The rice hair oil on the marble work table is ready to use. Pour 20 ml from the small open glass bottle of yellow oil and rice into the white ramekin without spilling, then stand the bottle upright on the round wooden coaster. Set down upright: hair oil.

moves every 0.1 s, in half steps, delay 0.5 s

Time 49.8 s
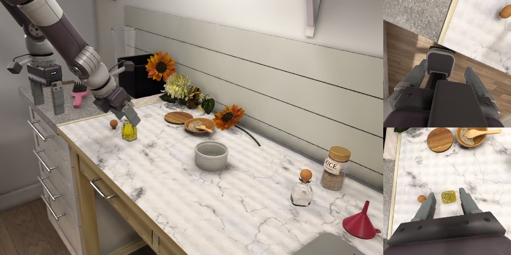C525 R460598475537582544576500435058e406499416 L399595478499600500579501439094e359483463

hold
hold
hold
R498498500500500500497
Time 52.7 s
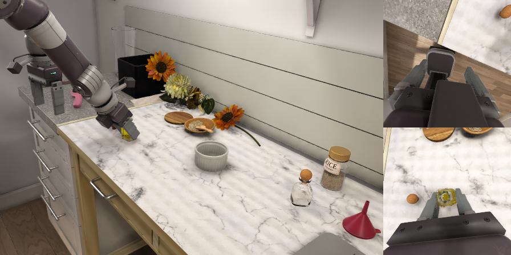C525 R460609475536582544578500437042e406511416 L399596478499600500579501439094e359483463

hold
hold
hold
hold
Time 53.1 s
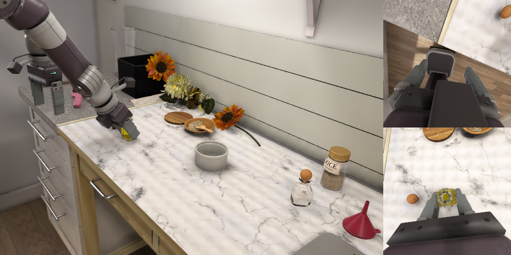C525 R460609475536582544578500437042e406511416 L399596478499600500579501439094e359483463

hold
hold
hold
hold
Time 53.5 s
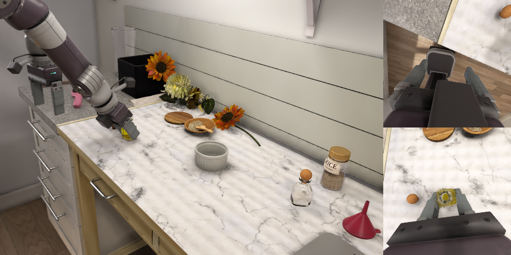C525 R460609475536582544578500437042e406511416 L399596478499600500579501439094e359483463

hold
hold
hold
hold
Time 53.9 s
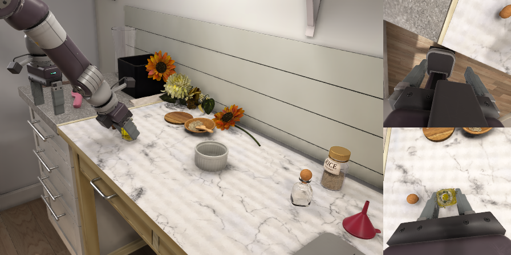C525 R460609475536582544578500437042e406511416 L399596478499600500579501439094e359483463

hold
hold
hold
hold
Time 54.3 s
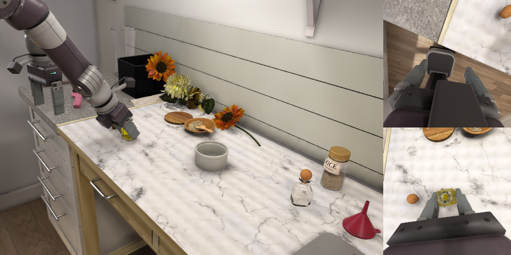C525 R460609475536582544578500437042e406511416 L399596478499600500579501439094e359483463

hold
hold
hold
hold
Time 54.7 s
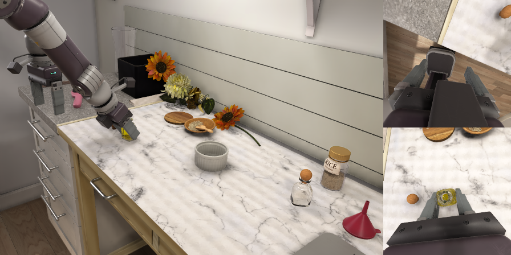C525 R460609475536582544578500437042e406511416 L399596478499600500579501439094e359483463

hold
hold
R498492498500498500504
R503484496
